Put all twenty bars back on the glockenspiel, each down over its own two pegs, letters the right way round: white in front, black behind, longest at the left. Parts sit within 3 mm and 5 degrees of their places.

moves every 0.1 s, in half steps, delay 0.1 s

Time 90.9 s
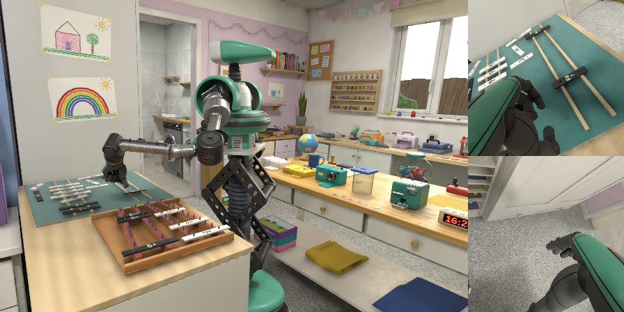C512 R449593691525597505407523530096t515488623i521606624m504606625r487607622l472604602e535575668 L395591528519597514561500421016t517475607i517431608m507457574r490460566l479461560e480544498

L446500597
L446500597
L446500597
L446498597499498504500
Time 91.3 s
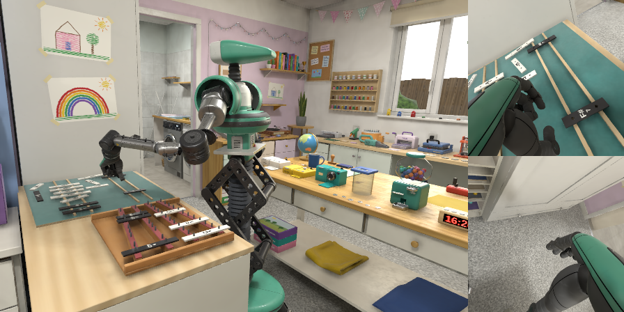C512 R449593691525597505407523530096t515488623i521606624m504606625r487607622l472604602e535575668 L382591552519597514561499421016t517475607i517431608m507457574r490460566l479461560e463544501

L446500595
L446500595
L444500597502498502500
L444500597
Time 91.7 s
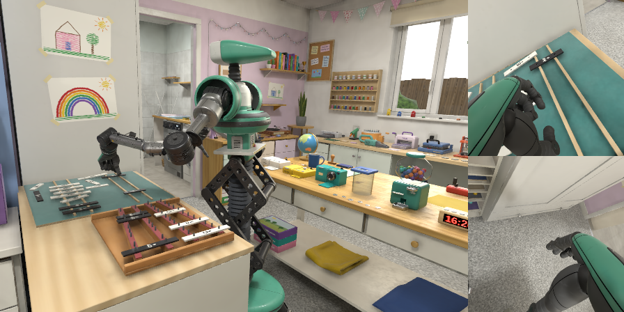C512 R449593691525597505407523530096t515488623i521606624m504606625r487607622l472604602e535575668 L370591573518597513561499421016t517475607i517431608m507457574r490460566l479461560e448549512

L446500597500498502500
L446500597
L444502597499498504500
L446510595
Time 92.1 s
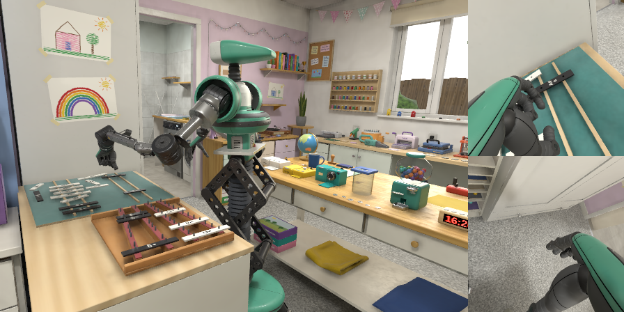C512 R449593691525597505407523530096t515488623i521606624m504606625r487607622l472604602e535575668 L359591594518597513561500421016t517475607i517431608m507457574r490460566l479461560e435552530

L453528584
L462544566500498502500
L478544538
L489534514
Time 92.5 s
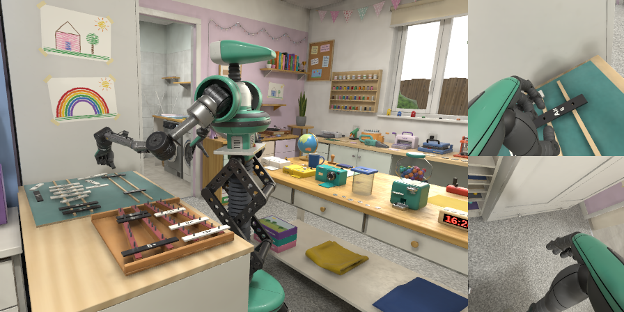C512 R449593691525597505407523530096t515488623i521606624m504606625r487607622l472604602e535575668 L350598611517598513562500421016t517475607i517431608m507457574r490460566l479461560e428551545

L496520501
L500508500
hold
hold
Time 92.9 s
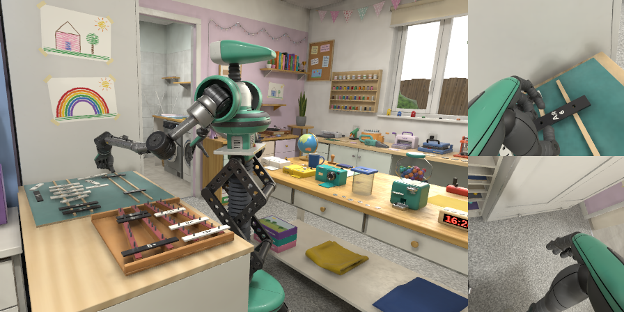C512 R449593691525597505407523530096t515488623i521606624m504606625r487607622l472604602e535575668 L349601611516598513562500421016t517475607i517431608m507457574r490460566l479461560e428552546

L501506504
L504512511
L506522520
L508528522
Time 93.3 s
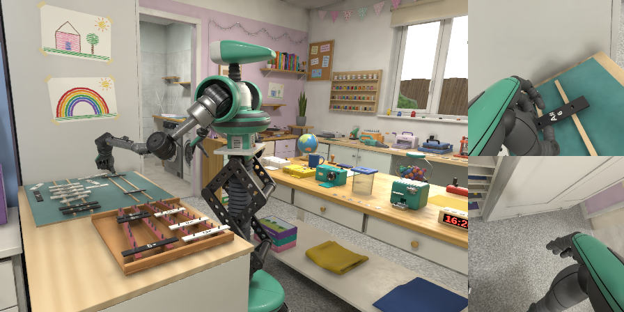C512 R449593691525597505407523530096t515488623i521606624m504606625r487607622l472604602e535575668 L350603613516598513562500422016t517475607i517431608m507457574r490460566l479461560e429552547

L507526516
L503518505
L500510500
hold
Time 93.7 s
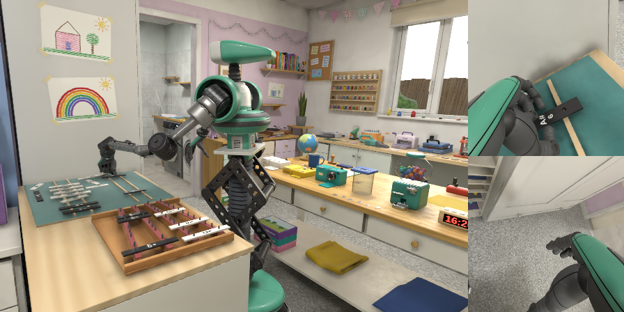C512 R449593691525597505407523530096t515488623i521606624m504606625r487607622l472604602e535575668 L351608616516598513562500421016t517475607i517431608m507457574r490460566l479461560e429553549

hold
Lt501497500i501503500
Lt501495500i501506500
hold
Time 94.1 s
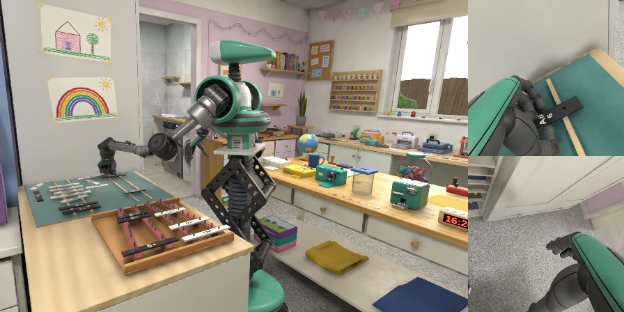C512 R449593691525597505407523530096t515488623i521606624m504606625r487607622l472604602e535575668 L351608616516598513562500421012t517473607i518434608m507457574r490460566l479461560e429553549

Lt500497500i500506500
Lt500498500i500506500
Lt500501500i500501499
Lt500499498i501503497m500500499r500500499l500500499
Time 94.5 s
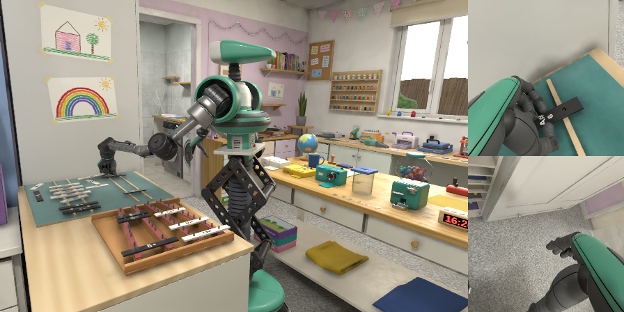C512 R449593691525597505407523530096t515488623i521606624m504606625r487607622l472604602e535575668 L351608616516598513562500422008t517471607i518439608m507457574r490460566l479461560e429553549

Lt500498498i501503497m500500497r500500498l500500498
Lt501496498i501505498r500500497l500500497
Lt500495498m500500497r500500497
Li501506498m500500497r500500497l500499498
Lt500495497i501507497m500500497l501499498
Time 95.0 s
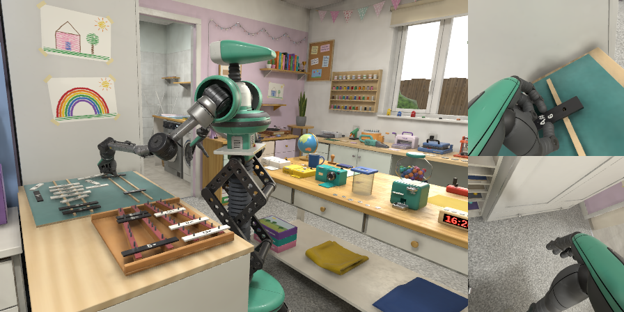C512 R449593691525597505407523530096t515488623i521606624m504606625r487607622l472604602e535575668 L351608616516598513562500422007t518470607i518438608m507457571r490460563l479461556e429553549

Lt500494497i501508497m500500497r500499498l501499498
L500498500
L500486500t500493496i501509496m500500497r500499498l500500498
L502470498
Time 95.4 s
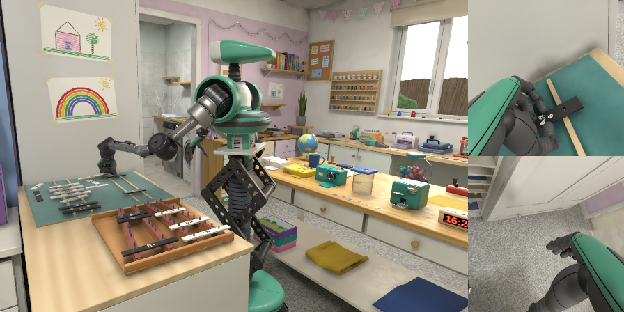C512 R449593691525597505407523530096t515488623i521606624m504606625r487607622l472604602e535575668 L351608616516598513562500422007t518470607i518439608m507457567r490460561l479459554e429553549

L509444485t500492496i502510495m500499498r500499497l500499498
L516428469
L532436441t500492495i502511495m500499498r500499498l500499498
L545456417
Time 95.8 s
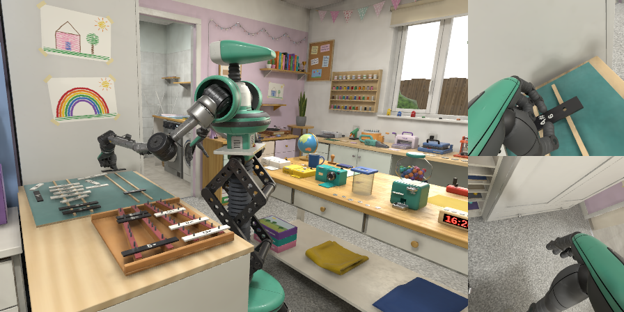C512 R449593691525597505407523530096t515488623i521606624m504606625r487607622l472604602e535575668 L353596611516598513562501422008t518470607i518439608m507456565r490459558l479459552e431553539

L552478404
L555492401500502498500r499499499
L555500401
L555500401
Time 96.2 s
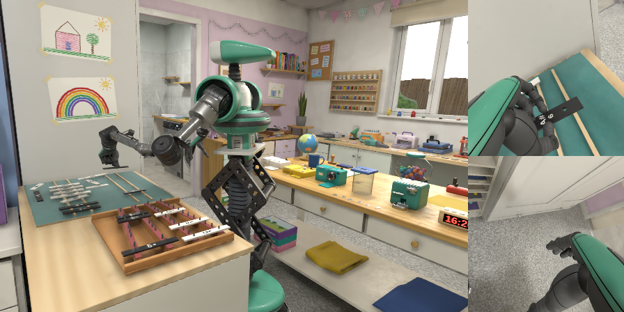C512 R449593691525597505407523530096t515488623i521606624m504606625r487607622l472604602e535575668 L364592591516598513562501422008t518470607i518439609m507455563r490458556l478458551e443552520

L555500401
L553500400500502498500
L553500400
L553500400
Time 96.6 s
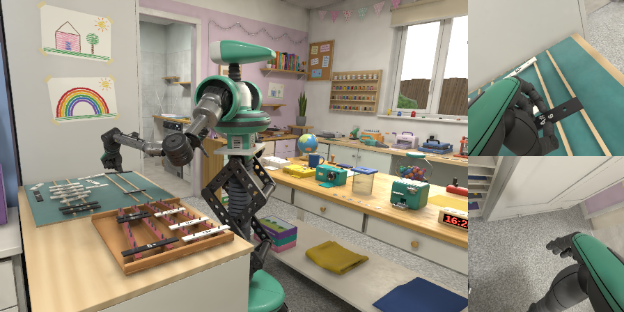C512 R449593691525597505407523530096t515488623i521606624m504606625r487607622l472604602e535575668 L375592569516598514562501422008t518470607i518439609m507455563r490457556l478458551e457545504

L555500401
L553500400498502498500
L553500400
L553500400500502498500
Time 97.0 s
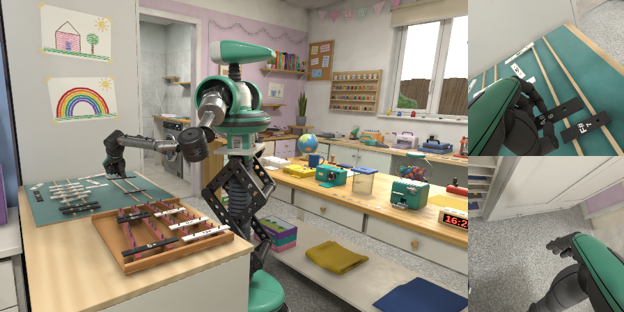C512 R449593691525597505407523530096t515488623i521606624m504606625r487607622l472604602e535575668 L387592548516598514562501422008t518470607i518439609m507455563r490457556l478458551e473541496

L553500398
L553500398
L553502398
L551502396
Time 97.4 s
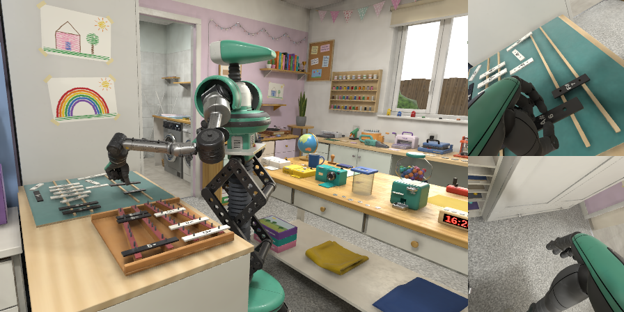C512 R449593691525597505407523530096t515488623i521606624m504606625r487607622l472604602e535575668 L398592526516598514562501421008t518470607i518439609m507455563r490457556l478458551e487542497

L551500396
L553500398
L553502398500502498500
L553502396e516484493
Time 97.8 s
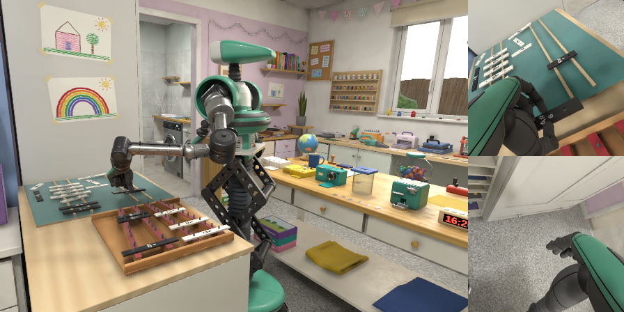C512 R449593691525597505407523530096t515488623i521606624m504606625r487607622l472604602e535575668 L410592505517598514562501421008t518470607i518438609m507455563r490457556l478458551e494542497

L553500396e510480490
L551500396e504480489
L551500398
L551502398
